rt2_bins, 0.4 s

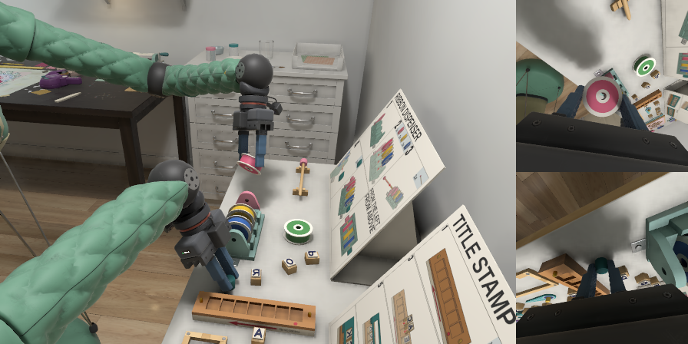R 650 -361 20, 40 -24 -88, 52 85 0, 21. L 746 -89 120, -11 -41 -90, 38 -86 34, 63. Base. Camera 587 -900 549, 19 85 -49, 98 -20 1

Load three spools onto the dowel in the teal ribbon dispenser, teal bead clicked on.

0 128 128 128 128 128 128 233 119 108 133 114 172 160 140 128 128 128
